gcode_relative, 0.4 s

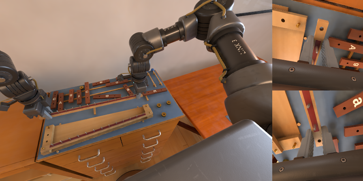R 491 -192 1012, 1 3 -100, 99 -10 1, 17. L 535 241 1024, 1 2 -100, 100 -10 1, 17. Base. Camera 123 -30 1522, 60 -25 -76, -39 -92 0

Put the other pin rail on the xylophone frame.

T1 G91 G1 X-52.9 Y-6.2 Z5.9 A-1.3 B0.0 C-2.3 S0.0
T2 G91 G1 X-37.3 Y-7.7 Z-3.2 A-1.1 B0.2 C-1.9 S0.0
